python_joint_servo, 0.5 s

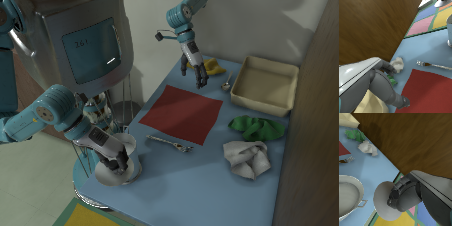R joints 33 27 -15 112 36 -92 5, 504 -216 1004, 0 0 -100, 92 40 0, 16, tips 16 31 124, 21 63 125, 4 60 125. L joints 67 65 -76 139 40 -74 67, 401 214 1003, 0 0 -100, -99 17 0, 76, tips 15 -1 124, 21 -93 125, 4 -92 125. Torso joints 367. Base. Camera 889 -395 1582, -50 51 -70, 71 70 0
right.servo_j([0.583, 0.467, -0.267, 1.962, 0.636, -1.608, 0.088])
right.gripper.move(0.016)
right.move_thumb(0.016, 0.031, 0.124)
right.move_index(0.021, 0.063, 0.125)
right.move_middle(0.004, 0.060, 0.125)
left.servo_j([1.175, 1.141, -1.333, 2.418, 0.706, -1.293, 1.161])
left.gripper.move(0.076)
left.move_thumb(0.015, -0.001, 0.124)
left.move_index(0.021, -0.093, 0.125)
left.move_middle(0.004, -0.092, 0.125)
torso.move(0.367)
base.move(0.000, 0.000, 0.000)

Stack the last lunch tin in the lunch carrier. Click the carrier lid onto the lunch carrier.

right.servo_j([0.500, 0.461, -0.327, 2.174, 0.716, -1.663, 0.066])
right.gripper.move(0.001)
right.move_thumb(0.018, 0.048, 0.119)
right.move_index(0.020, 0.052, 0.121)
right.move_middle(0.004, 0.057, 0.124)
left.move_index(0.021, -0.092, 0.125)
